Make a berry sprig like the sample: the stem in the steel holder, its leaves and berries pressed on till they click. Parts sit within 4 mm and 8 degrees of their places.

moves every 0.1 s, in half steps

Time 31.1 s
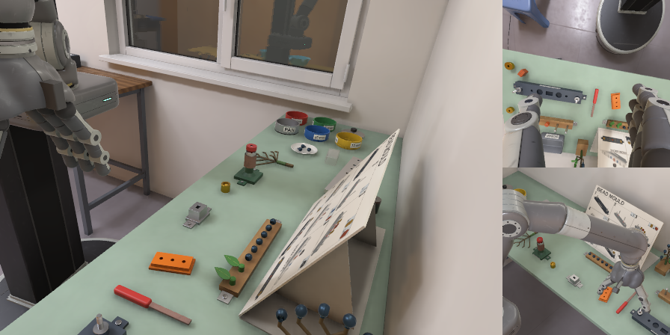C528 R433564349500600500529500596153t500408676i530590678m500590678r470590678e387449424

hold
Ri500503499r500503499
Ri500513494r500513494
Ri500520490r500520490
Ri500528483r500528483
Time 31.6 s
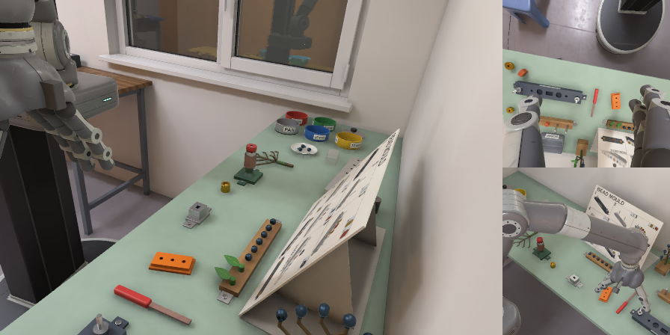C528 R433564349500600500529500596153t500408676i530605671m500590678r470605671e387449424

Ri500522485r500522485
Ri500512490r500512490
Ri500506494r500506494
Ri500504496r500504496
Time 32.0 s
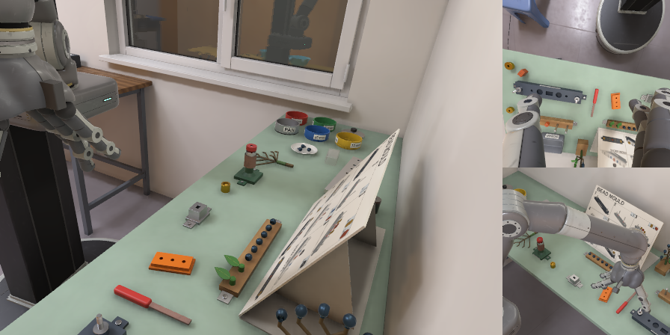C528 R433564349500600500529500596153t500407676i530619662m500590678r470619662e387449424

Rt500501500i500505495m500499500r500505495
R503502505t500509500m500491500
R508506516t500512500m500488500
R516510529t500511500m500489500
R523514541t500509499m500490499
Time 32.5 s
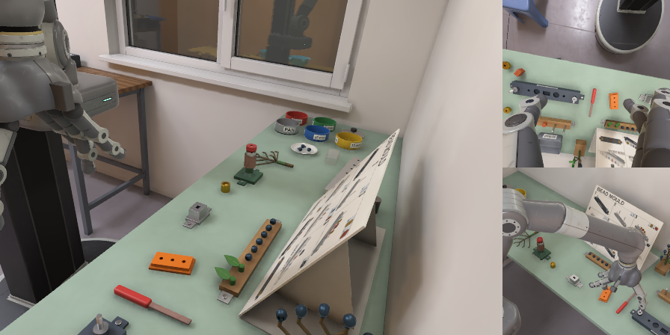C528 R434565352500600500529500596137t500418676i530619662m500578679r470619662e387449425

R536516559499500498500t500508499m500489499
R547518579498502494500t500507499m500489499
R553516592496504493500t500506500m500488500
R555512593496504491500t500507500m500487500
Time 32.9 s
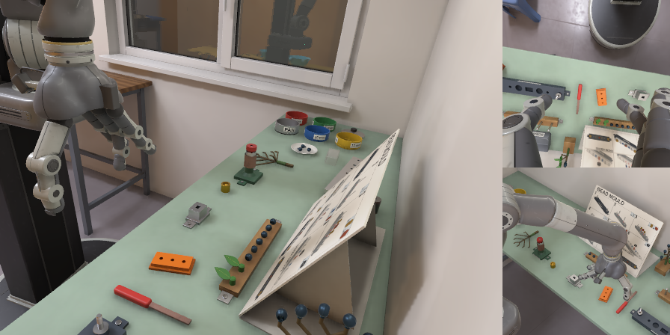C528 R444569368503600498531501595115t500427676i530619662m500565678r470619662e388446433

R557510591497504490500t500508500m500487500
R559508590497502490500t500509500m500488500
R559508592496502491500t500509500m500488500
R559506592497504488500t500509500m500488500
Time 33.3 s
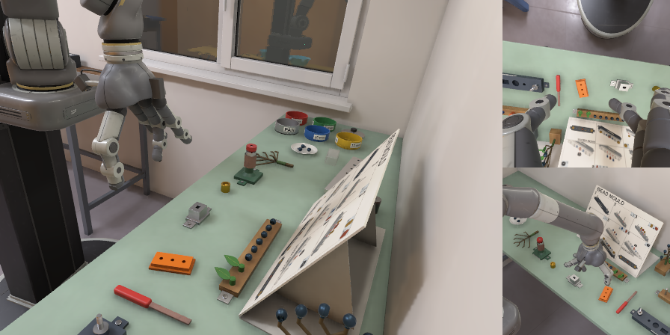C528 R456571386509599495533502594095t500434676i530619662m500552678r470619662e389443442

R559506590497504488500t500509500m500488500
R559506590497504488500t500510500m500490500
R559504590497504488500t500510500m500495500
R559506590497504488500t500510500m500496500
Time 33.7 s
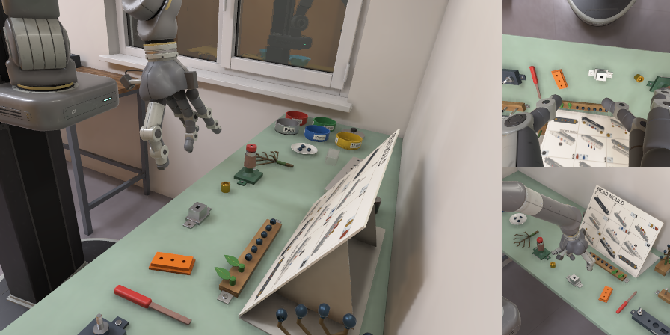C528 R471572409518598491537502593070t500445676i530619662m500538678r470619662e390442449

R559508590495504489500t500511500m500498500
R559508590495504489500t500512500
R559508592497504488500t500501500m500499500
R559512592497504488500t500507499i500504497m500486497r500504497
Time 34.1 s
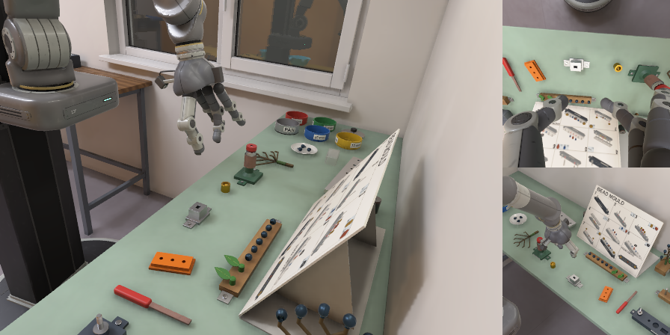C528 R484574429526596486540502591057t500456676i530619662m500536678r470619662e394442453

R559514590495504487500t500504500i500505495m500500501r500505495
R559514590495504487500t500505500i500505495m500502501r500505495
R559516590497504488500t500504500
R558518588497504488500m500503500
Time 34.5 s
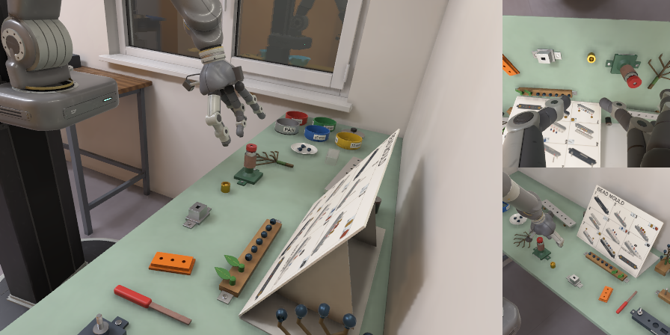C528 R497577449533593482543502590051t500460676i530624657m500535678r470624657e403445456

R557522591497504488500
R555524591495504489500
R554528589495504489500
R554532587497504488500
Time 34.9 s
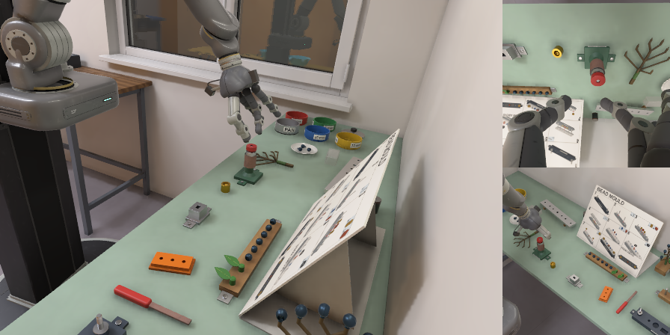C528 R510583469539589478546502589051t500461676i530624657m500536678r470625657e417450465

R553538583497504490500e564538545
R551542584496504491500e564544547
R550548582496502491500
R546554581498502492500
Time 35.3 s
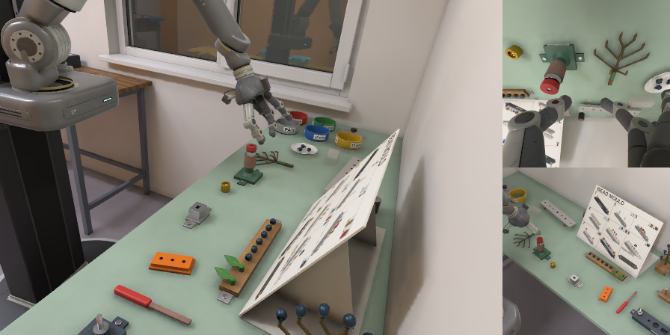C528 R521592488544586474549501587051t500462676i530625657m500536678r470625657e431460476

R540554572
R534550557
R522540538
R512530522
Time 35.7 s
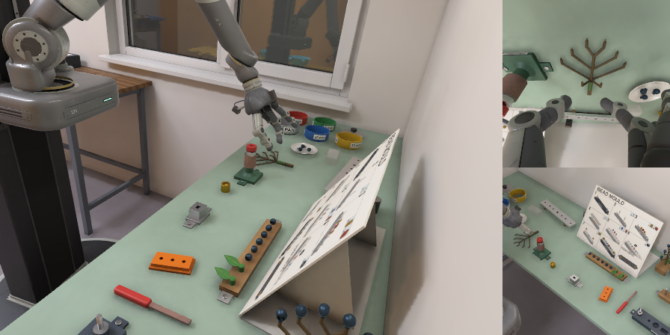C528 R528603502545585473550501587051t500462676i530625657m500536678r470625657e441471486

R506520509
R503514503
R500506500
hold
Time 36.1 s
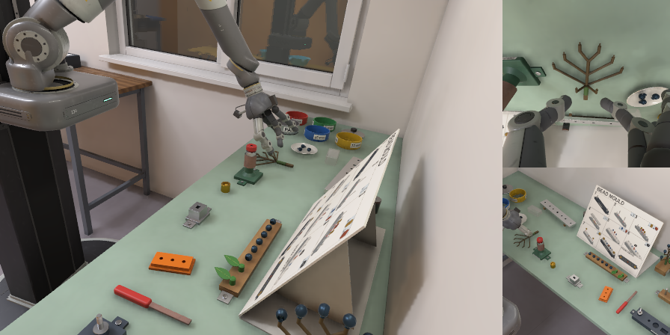C528 R529607503546585474549500587051t500462676i530625657m500536678r470625657e443473487

hold
R500500500
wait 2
R500502500
R501508498
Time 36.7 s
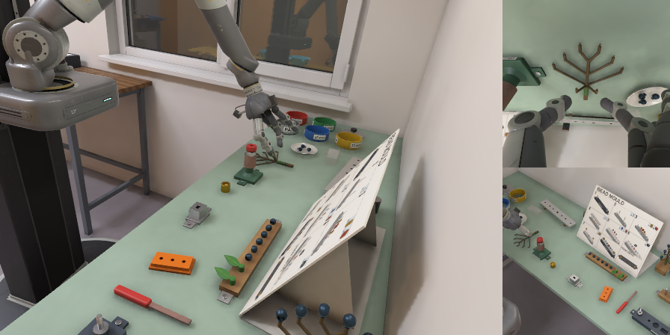C528 R529607503546585474549500587051t500462676i530625657m500536678r470625657e443473487

R503518497
R503528497
R502532499
R502526499
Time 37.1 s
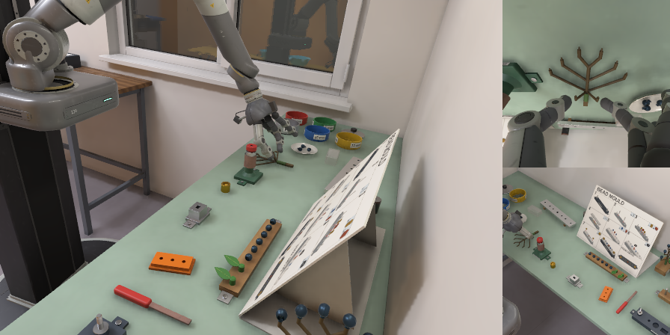C528 R530612503546585474549500587051t500462676i530625657m500536678r470625657e445477489

R499520498
R499514498
R500510500
R499508502
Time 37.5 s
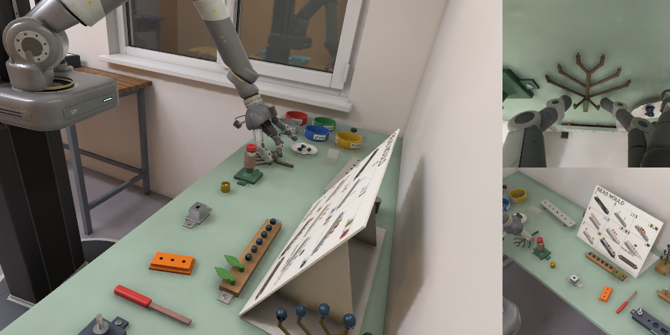C528 R530616503546585474549500587051t500462676i530625657m500536678r470625657e447479490

R498506501
hold
hold
R500500500
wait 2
Rt500508500m500491500
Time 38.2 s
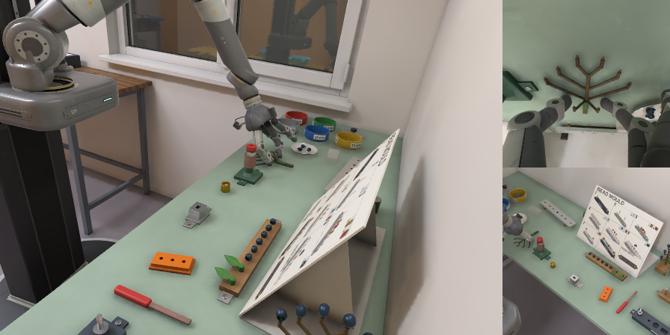C528 R530617503546585474549500587051t500462676i530625657m500536678r470625657e447479490

Rt500512500m500488500
Rt500512500m500488500
Rt500512500m500489500
Rt500502500i500499501m500496499r500499501
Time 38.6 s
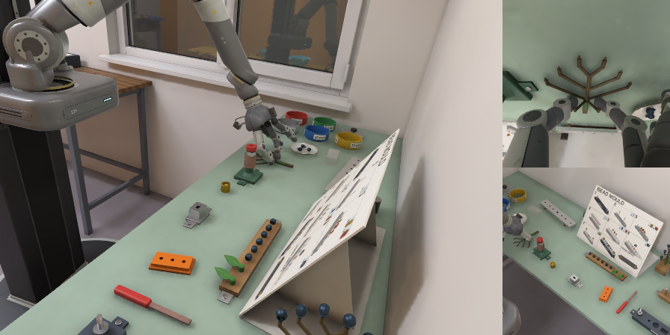C528 R530617503546585474549500587027t500474676i530625657m500524679r470625657e447479490

Rt500505498i500496503m500490496r500496503
Rt500508496i500494505m500483493r500494505
Rt500510496i500492506m500483494r500492506
Rt500510497i500492506m500484495r500492506
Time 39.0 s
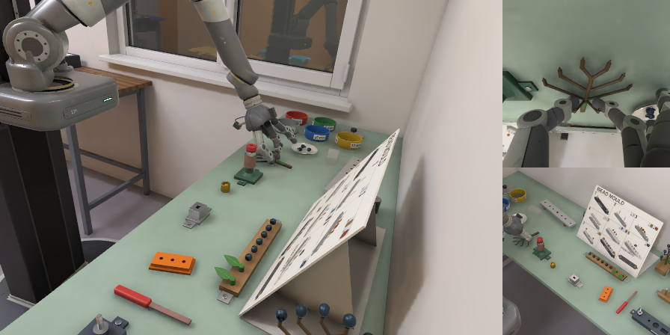C528 R530617503546585474549500587022t500476675i530618662m500521677r470618662e447479490

Ri500492506r500492506
Ri500492505r500492505
Ri500492505m500484494r500492505
Ri500492505r500492505
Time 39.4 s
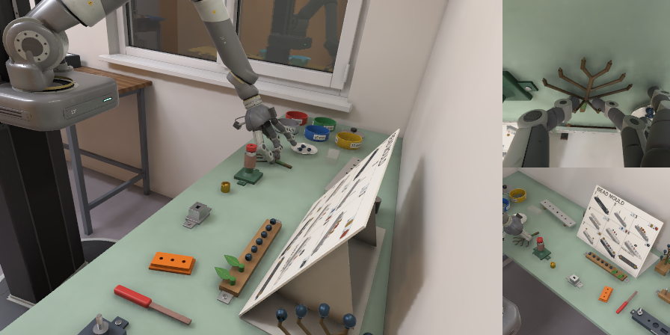C528 R530617503546585474549500587021t500476675i530609668m500521677r470608668e447479490

R500498500
R499490498i500493504r500494504e502492501
R499480498i500493504r500493504e502480501
R500470500i500493504r500493504e502470501
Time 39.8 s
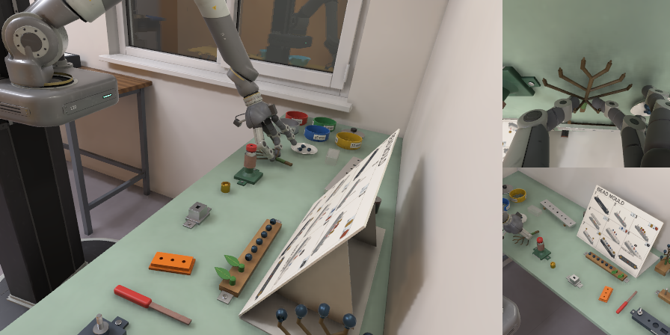C528 R530613503546585474549500587021t500476675i530602672m500521677r470601673e447477490

R500460500i500495503r500493504e501462502
R500450500i500495503e498454499
R500446500i500495503e495452497
R500452500500502500500e498458499
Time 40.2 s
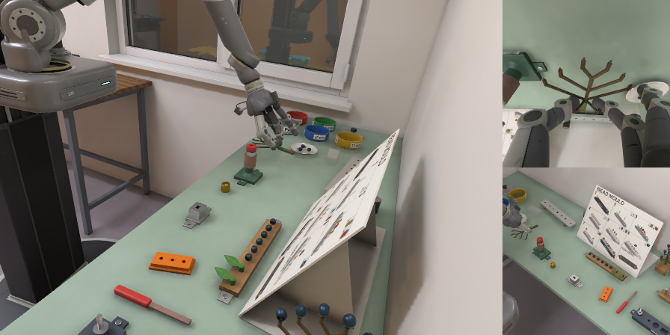C528 R530602503546585474550500587021t500476675i530596676m500521677r470595676e446467490

R500462500e502462499
R500460500e502460499
R499456498e500458500
R500460500e501460502
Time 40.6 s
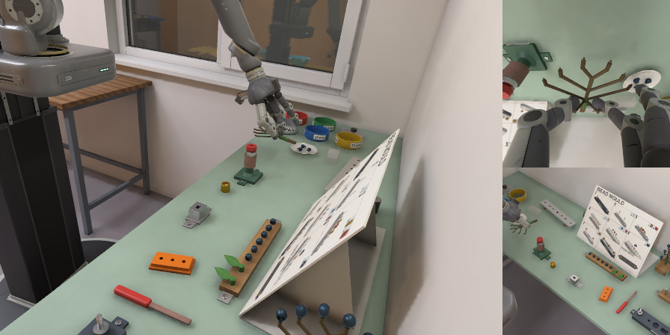C528 R530593503546585474550500587021t500476675i530594677m500521677r470595676e446458490

R500462500e501460502
R500460500e500458500
R498458501e500458500
R500458500e500458500
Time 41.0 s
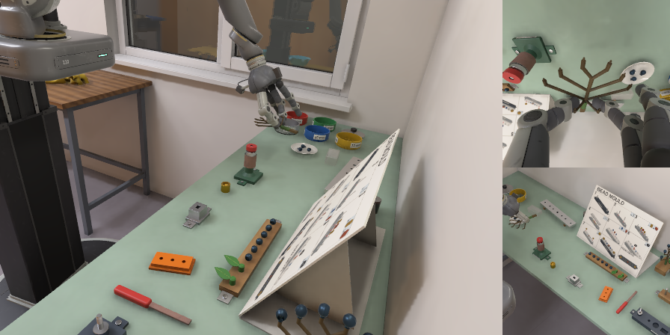C528 R530584503546585474550500587021t500476675i530594677m500521677r470595676e446449490

R500456500e500458500
R499456498e500458500
R499458498e500458500
R500460500e500460500
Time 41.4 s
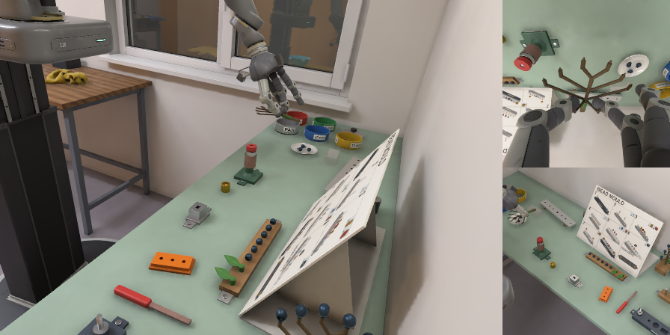C528 R530575503546585474550500587021t500476675i530594677m500521677r470595676e446439490

R500460500e500462500
R500462500e500462500
R500470500e505466503
R500480500e505476505
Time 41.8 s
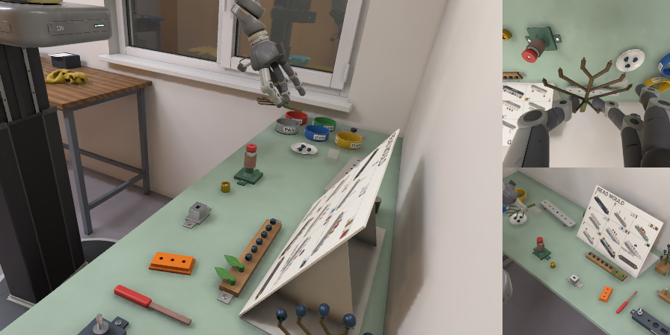C528 R530567503546585474550500587021t500476675i530594677m500521677r470595676e447431490

Re503488503
hold
hold
R497496488
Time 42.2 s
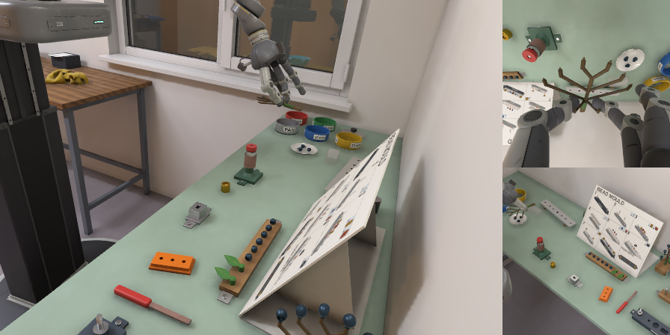C528 R530567503546585474550500587021t500476675i530594677m500521677r470595676e447430490

R495496474
R495498458504502499500
R497500441510506499500
R499504418518514499500
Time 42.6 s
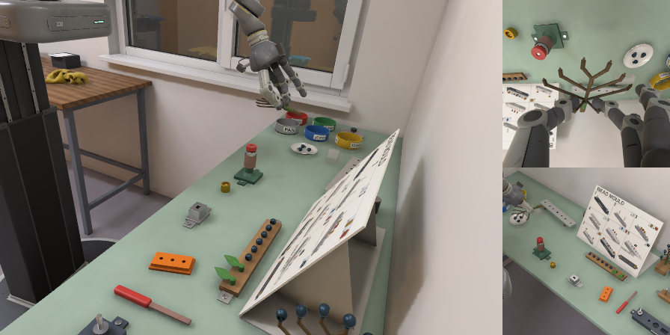C528 R529567492545586476553495585021t500476675i530594677m500521677r470595676e446427486

R500506399529522499500
R499508395535528499500
R497508403537532499500
R495510419537536499500
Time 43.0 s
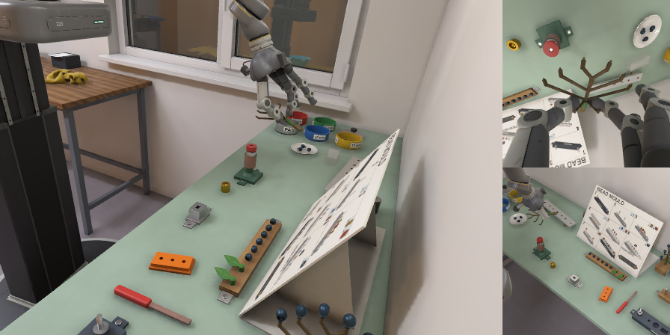C528 R529569471542590489570475567021t500476675i530594677m500521677r470595676e447424470

R491510428537538499500
R489508435534538497500
R484510438532540496500
R482510447530542496500e503502534
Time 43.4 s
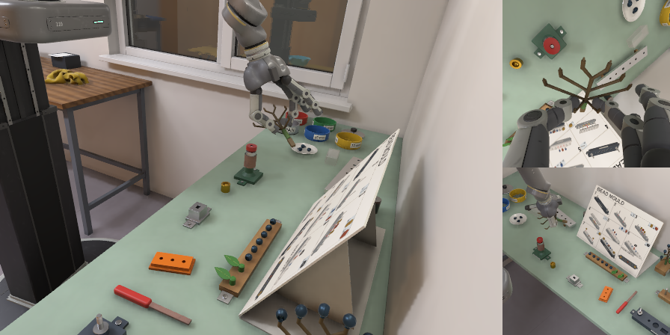C528 R526571456543590500585459534021t500476675i530594677m500521677r470595676e447424462

R482508453528542495500e503504520
R477510452525542493500
R477508450523544492500
R474508457523544492500
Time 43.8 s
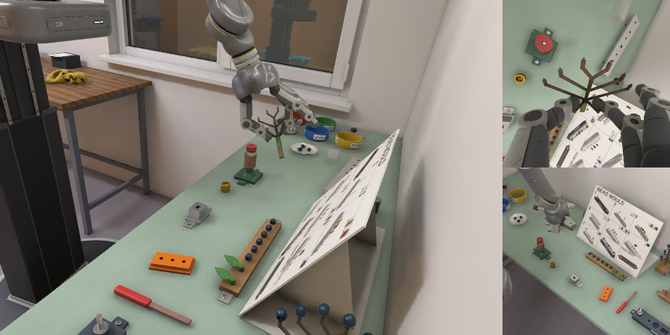C528 R521573446548588502588452495021t500476675i530594677m500521677r470595676e448425465

R472508464523544492500
R469508463522544490500
R466508464522546488500
R465508468520546489500
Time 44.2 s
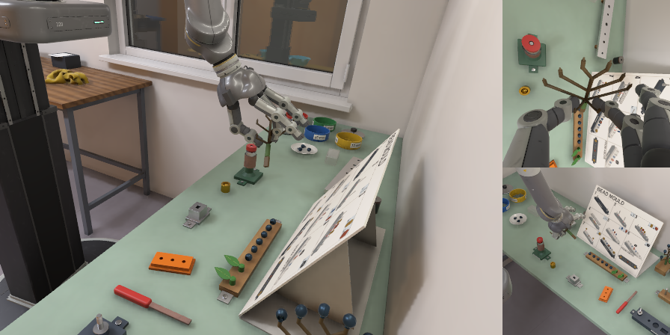C528 R515575438555583499575450458021t500476675i530594677m500521677r470595676e448425462

R464510472520544489500
R462510473519544487500e509512496
R460510473519546485500e512514497
R458510476518544483500e512516489
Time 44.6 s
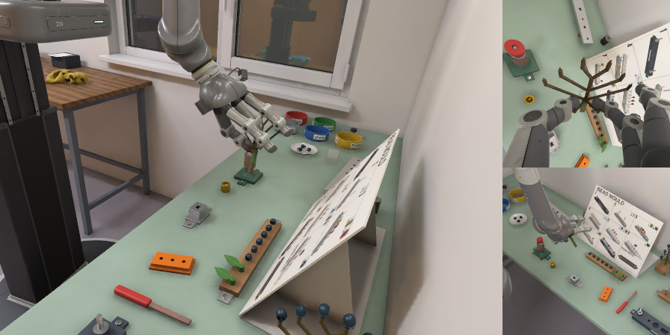C528 R506577432562578491550452428021t500476675i530594677m500521677r470595676e450427461

R457512476518544483500e512518482
R455512477518544483500e513522478
R455512479518544481500e516526475
R454514481517544479500e519532470
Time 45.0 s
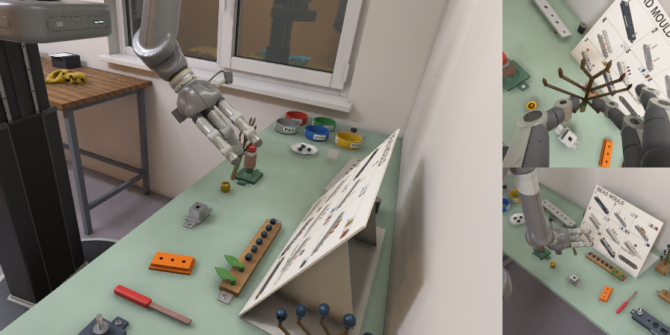C528 R497579427568571479515459410021t500476675i530594677m500521677r470595676e453432456

R452516482517542479500e520540466
R452516482519542476500e523546461
R450518482519542476500e521554455
R445524481518540475500e526566448
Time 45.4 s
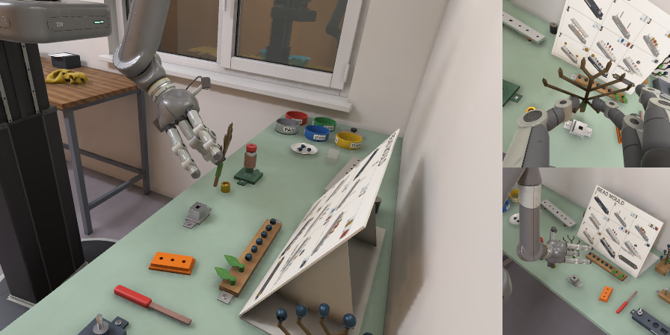C528 R485583422570563466479473406021t500476675i530594677m500521677r470595676e457441447

R445528481518538475500e523582444
R448534485515534478500
R455538487511526480500
R470534489507514488500
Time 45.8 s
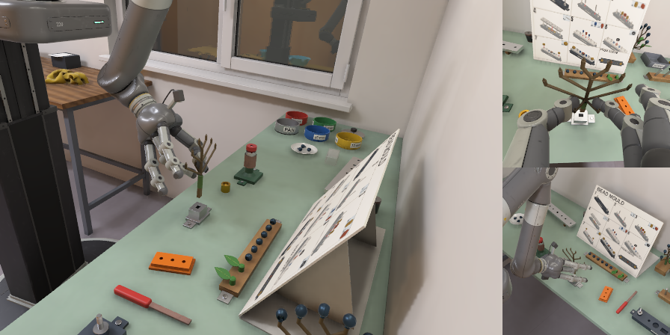C528 R475591419570556456455488412021t500476675i530594677m500521677r470595676e462459436

R485528491503506495500
R495520497
R498514501
hold
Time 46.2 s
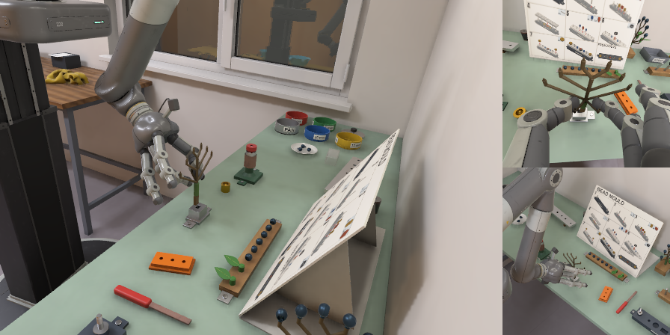C528 R473595418570555455453489412021t500476675i530594677m500521677r470595676e463466433

hold
hold
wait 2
R502502501
R505504503499500498500
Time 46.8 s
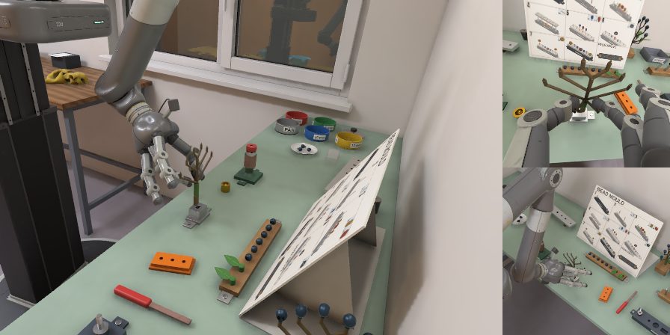C528 R474595418570555455453489412021t500476675i530594677m500521677r470595676e463467433

R507506502
R504506501
R501506502
R498508501
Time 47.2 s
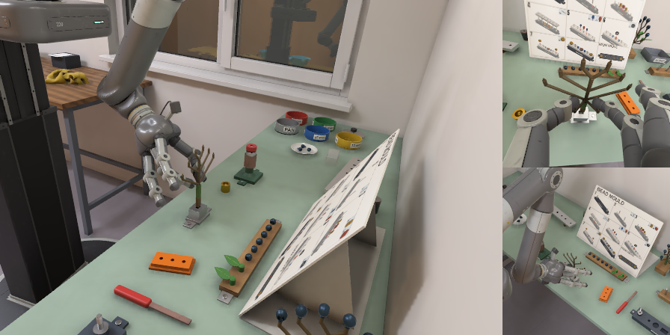C528 R475596418571555455453489412021t500476675i530594677m500521677r470595676e463468433

R500510500
R500510500
R500510500
R500500500
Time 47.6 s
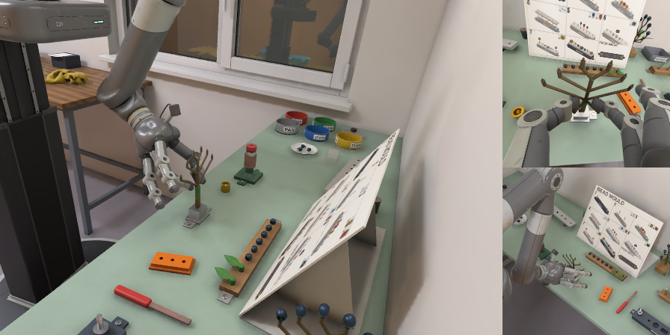C528 R474598418571555455453489412020t500477675i530594677m500520677r470595676e464470433

hold
hold
hold
hold
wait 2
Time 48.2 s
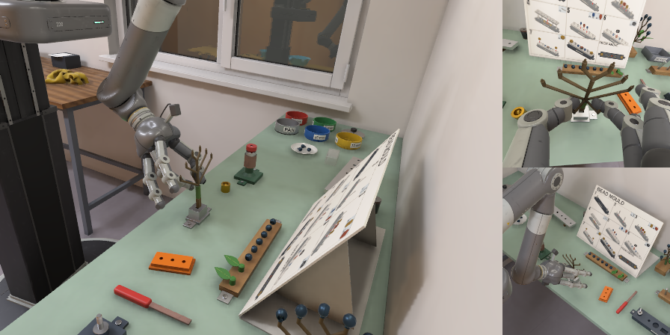C528 R474597418571555455453489412020t500477675i530594677m500519677r470595676e463470433

R500494500502500499500
R498490501502500501500
R498490499
R498492501
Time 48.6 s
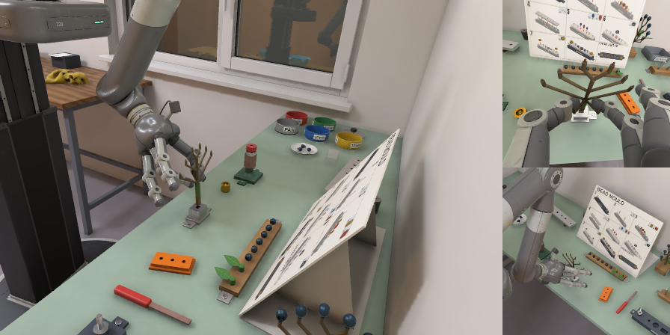C528 R474596418570556456453490412020t500477675i530594677m500519677r470595676e463467433

R498494501
R500496500
hold
hold
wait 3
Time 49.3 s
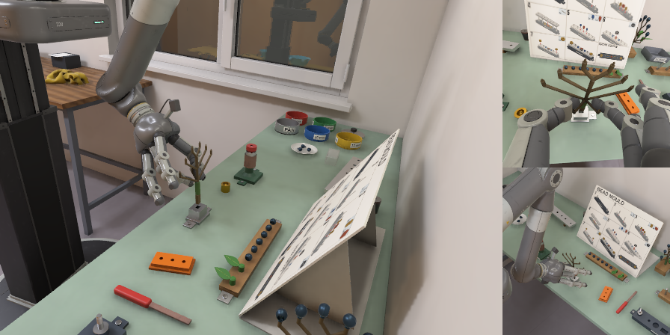C528 R474595418570556456453490412020t500477675i530594677m500519677r470595676e463466433

R500500500501498502500
R502504499500498506500
R504504499500500506500
R504504499500500506500
